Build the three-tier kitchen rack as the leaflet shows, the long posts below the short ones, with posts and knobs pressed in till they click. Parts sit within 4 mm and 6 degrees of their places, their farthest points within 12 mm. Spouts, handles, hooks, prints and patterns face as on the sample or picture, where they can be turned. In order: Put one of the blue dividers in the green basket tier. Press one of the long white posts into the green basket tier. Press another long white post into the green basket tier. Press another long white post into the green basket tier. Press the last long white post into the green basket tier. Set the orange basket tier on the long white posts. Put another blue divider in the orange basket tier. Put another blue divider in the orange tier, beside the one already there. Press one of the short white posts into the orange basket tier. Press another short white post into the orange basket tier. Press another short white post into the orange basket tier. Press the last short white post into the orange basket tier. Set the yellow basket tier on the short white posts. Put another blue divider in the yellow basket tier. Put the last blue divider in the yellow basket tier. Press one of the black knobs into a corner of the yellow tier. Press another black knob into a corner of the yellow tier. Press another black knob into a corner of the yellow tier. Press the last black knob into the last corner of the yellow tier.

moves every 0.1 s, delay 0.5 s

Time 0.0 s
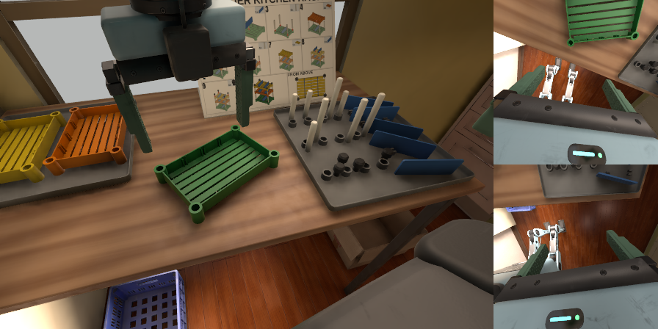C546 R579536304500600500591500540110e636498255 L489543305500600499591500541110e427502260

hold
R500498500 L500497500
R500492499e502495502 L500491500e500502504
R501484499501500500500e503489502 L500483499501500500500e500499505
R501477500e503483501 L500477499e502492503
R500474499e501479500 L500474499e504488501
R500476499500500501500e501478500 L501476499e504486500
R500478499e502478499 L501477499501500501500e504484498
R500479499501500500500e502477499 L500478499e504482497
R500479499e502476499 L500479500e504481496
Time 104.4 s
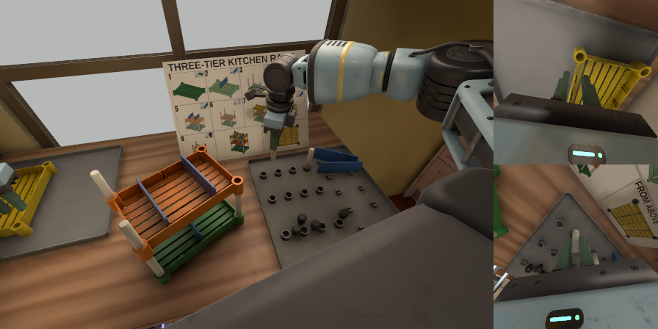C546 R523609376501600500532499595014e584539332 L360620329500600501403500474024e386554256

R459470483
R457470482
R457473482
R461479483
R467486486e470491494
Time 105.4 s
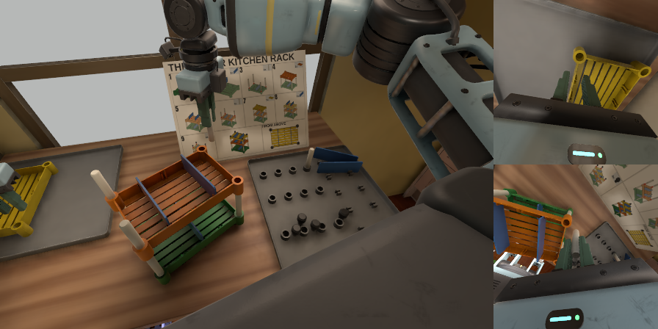C546 R480576358501600500532499595014e554522331 L360620329500600501403500474024e387554257

hold
hold
hold
hold
R501506500
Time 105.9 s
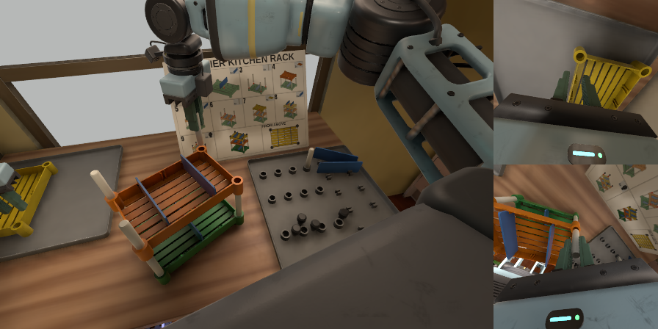C546 R475578357501600501532499595014e547522330 L360620329500600501403500474024e386554257

R500512499
R500515499501501500500
R500513500
R501514501500500500500
R501515500
R501514500
R501517501
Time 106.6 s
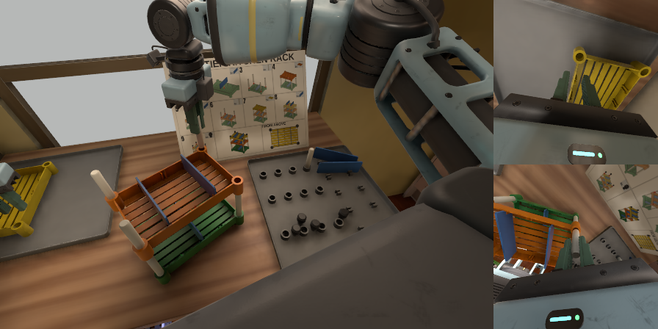C546 R475581357501600501532499595014e548523331 L360620329500600501403500474024e386554257

R501518501
hold
hold
hold
hold
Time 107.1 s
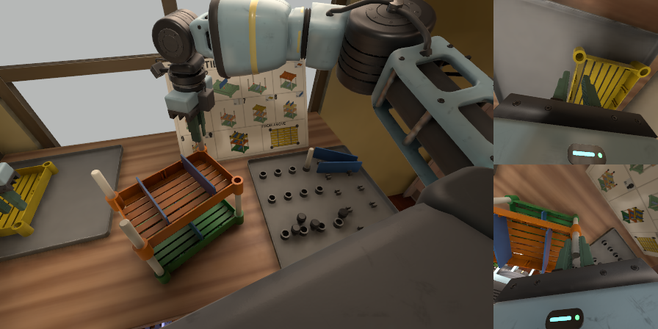C546 R475586357501600501533499595014e548526332 L360620329500600501403500474024e387554257

hold
hold
R501510500e501500500
R501502500500500500518e500496500
R500501500
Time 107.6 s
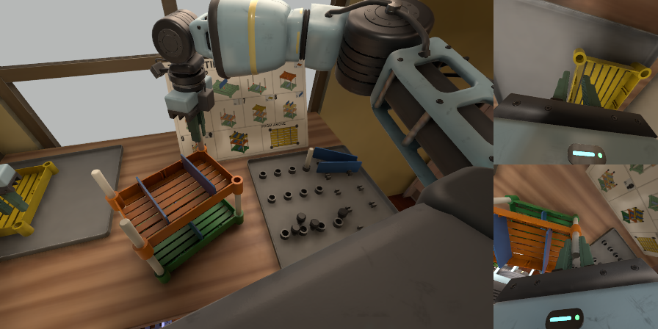C546 R475586357501600501533499595014e548526333 L360620329500600501403500474024e387554258

hold
hold
R501498500
R500491501
R500480501
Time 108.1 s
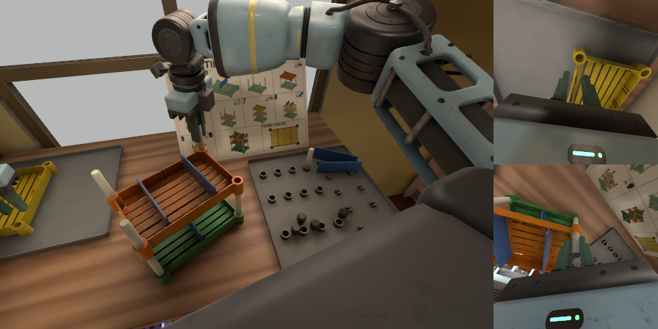C546 R475587356501600500533499595029e548526331 L360620329500600500403500474024e386554256

R501472500
R505471500
R514480503
R524492507e520494501
R536504511e532499503
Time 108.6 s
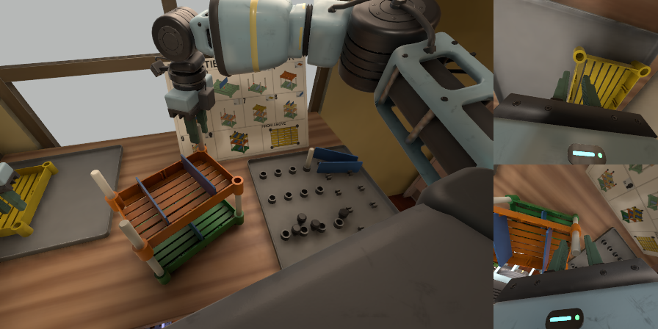C546 R475584356501600501533499594032e548524331 L360619329500600501403500474024e386554257

R546511513e542504503
R551517514e545509503
R551519513e544510500
R550523513
R549522514
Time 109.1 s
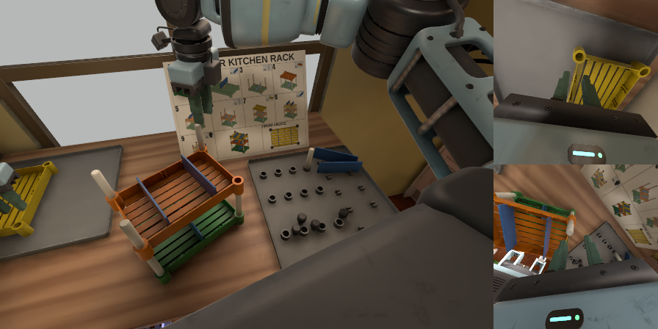C546 R481572358501600501533499594032e554519331 L360620329500600501403500474024e387554257

R549526513
R548526513e534513493
R547526513e532512491
R547527513e530514491
R545528512e526514491
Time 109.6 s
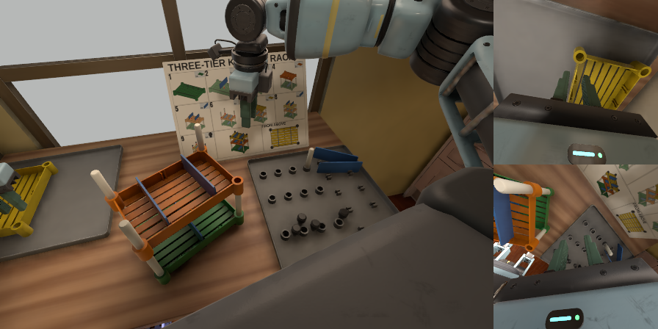C546 R507581365500600501533499595032e577524331 L360619329500600501403500474024e386554257

R541526512
R532520509
R523518506
R518514505
R516512505
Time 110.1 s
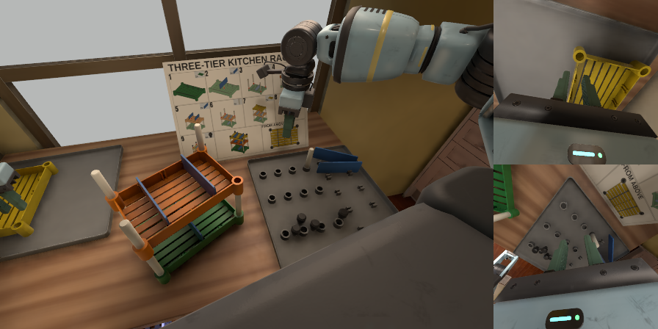C546 R534595372501600501533499595032e596532327 L360620329500600501403500474024e387554257

R510508503
hold
hold
hold
hold
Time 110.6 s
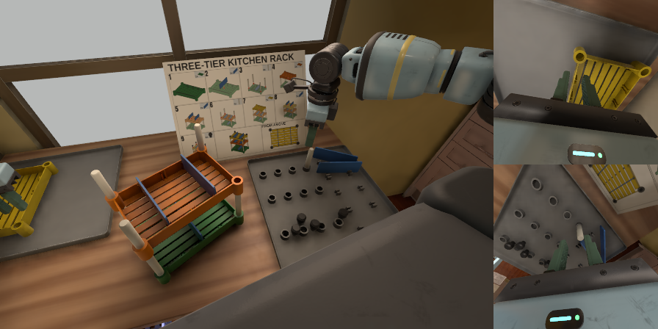C546 R550606377501600501532499595032e605537323 L360620329500600501403500474024e387554257

hold
R500509500499500500500
R499519500
R499526500
R499527501
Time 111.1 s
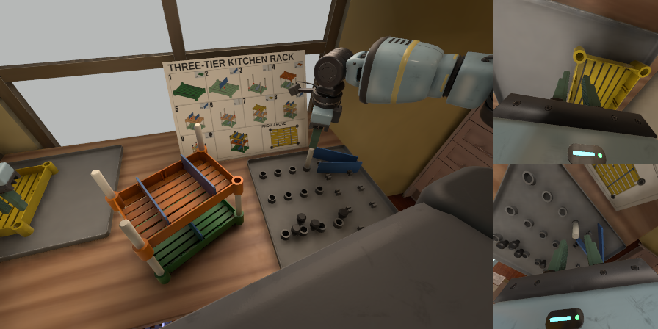C546 R553608378501600501532499595032e606538323 L360620329500600501403500474024e387554257

R500525500e496506503
R500521500e496504503
R500512500
hold
hold
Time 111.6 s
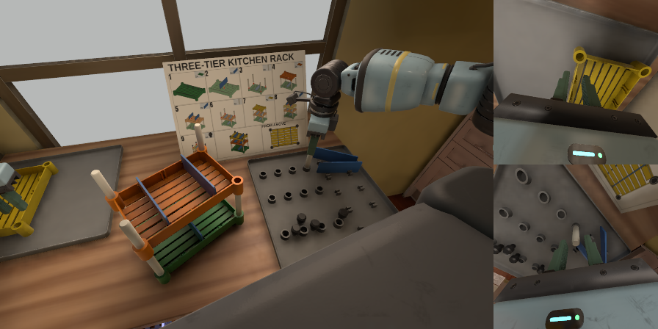C546 R553616377501600500532500595032e605541324 L360620329500600501403500474024e387554257

R500500500500500500468
hold
R500500500
hold
hold
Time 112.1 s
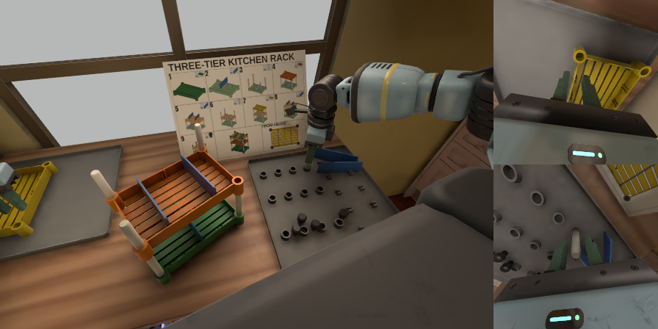C546 R553623377501600500532500595032e603543324 L360620329500600501403500474024e386554257

hold
R500491500
R500482499
R497478497
R492480493
R483476486
R475471478
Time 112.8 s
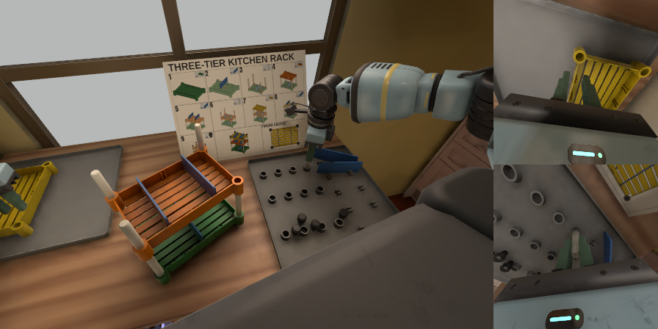C546 R553623377501600500532500595014e604543324 L360620329500600501403500474024e386554257

R470468473e495484501
R467469471e490483503
R466470470e488484504
R465472470
R465473470
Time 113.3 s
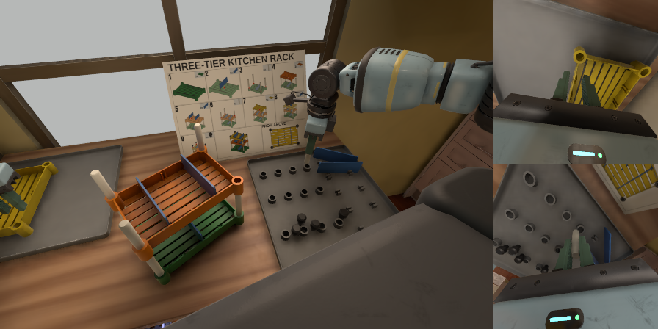C546 R549612374501600500532500595014e605539323 L360620329500600501403500474024e386554257

R464472469500500500500
R464473469
R463475469e473481506
R463477468e470480505
R463478468e469482504
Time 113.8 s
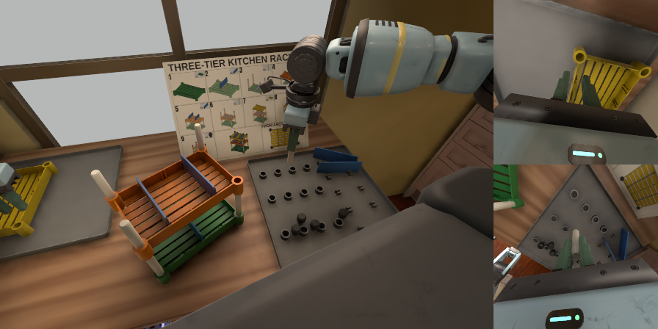C546 R531595359501600500533499595014e600531325 L360620329500600501403500474024e387554257

R466482471500500500500e470485503
R472489476e473489502
R481498484
R490506492
R497509497
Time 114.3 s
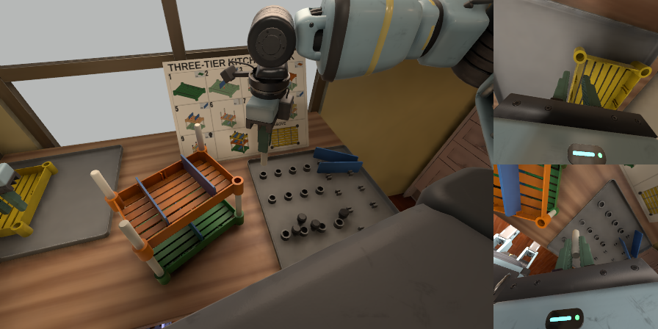C546 R511581342501600501533499594014e587522328 L360620329500600501403500474024e386554257

R500505500
hold
hold
hold
hold
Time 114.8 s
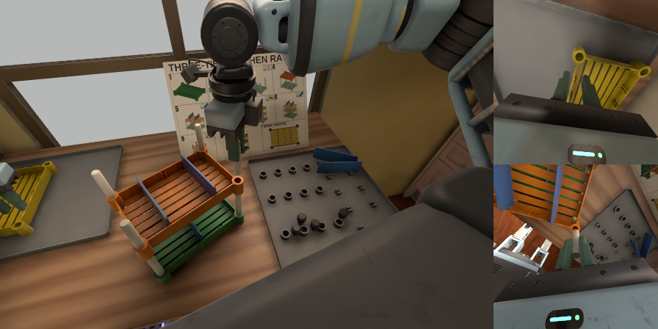C546 R498577331501600501533499594014e575518330 L360620329500600501403500474024e387554257

hold
R500506500
R501511500500500501500
R501513500
R500513500
R500514500
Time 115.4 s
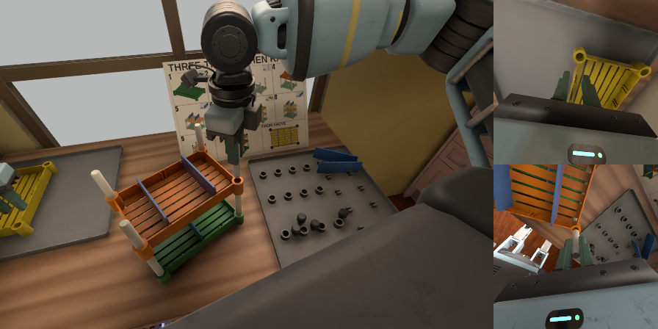C546 R498578331501600501533499594014e575518330 L360620329500600501403500474024e387554257

R500514500
R501513500
R501515500
R501516501
hold
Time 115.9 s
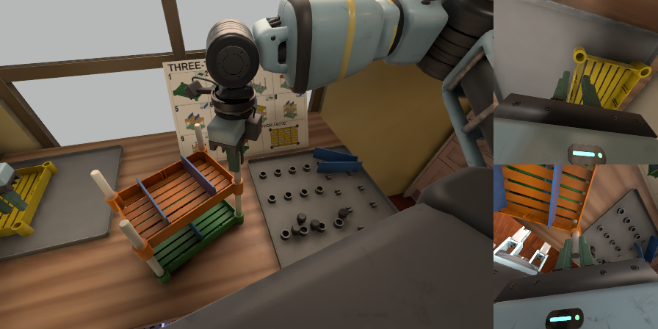C546 R498584331500600500533499594014e575521331 L360620329500600501403500474024e387554257

hold
hold
hold
R501509500e500500500 L499504503499500500500
R500502500 L498511504
